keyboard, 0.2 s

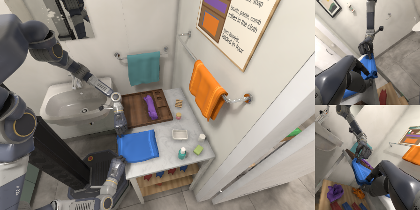R -217 846 345, 14 71 69, 14 -71 69, 0, tips 15 36 125, 16 52 126, 6 44 69, -10 40 61, -21 39 55. L -240 823 492, 9 93 -36, -22 37 90, 0, tips 17 -38 124, 16 -56 125, 7 -45 63, -10 -43 56, -22 -42 51. Base. Camera 850, -1 74 67, 100 1 0

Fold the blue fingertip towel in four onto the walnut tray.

R> middle 0 0 -3 ring 0 0 -1 little 0 0 -1
